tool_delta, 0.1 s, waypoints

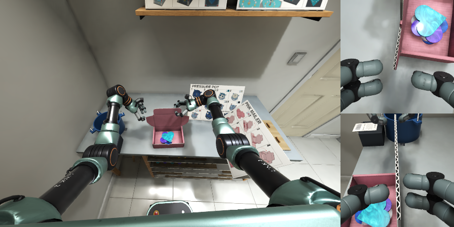R 29 546 510, -88 47 -3, -4 -1 100, 15, tips 0 -17 130, 12 14 131, -12 16 131. L -171 575 496, 46 88 10, 15 4 -99, 29, tips 0 23 130, 12 -23 131, -12 -23 130. Base. Head -3 48. Camera 1580, 0 75 67, 100 0 0

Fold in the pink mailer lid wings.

R499500499501500500492t500502500i500494500m500495500 L501500500500500500501t500500500i500500500m500500500 B500501500 E504500
